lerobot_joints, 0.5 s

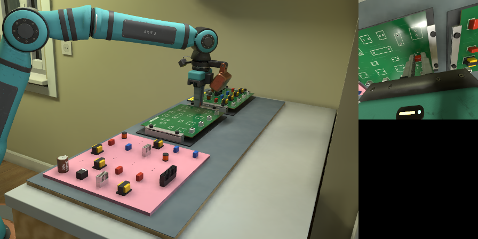R joints -36 17 80 0 83 45, 682 457 66, 0 0 -100, 15 99 0, 17. Camera 975 -674 409, -29 90 -33, 95 32 5
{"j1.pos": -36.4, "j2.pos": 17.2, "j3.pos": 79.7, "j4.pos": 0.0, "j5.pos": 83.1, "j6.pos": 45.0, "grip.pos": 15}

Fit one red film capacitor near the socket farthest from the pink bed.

{"j1.pos": -36.3, "j2.pos": 17.3, "j3.pos": 80.6, "j4.pos": 0.0, "j5.pos": 82.0, "j6.pos": 45.0, "grip.pos": 0}
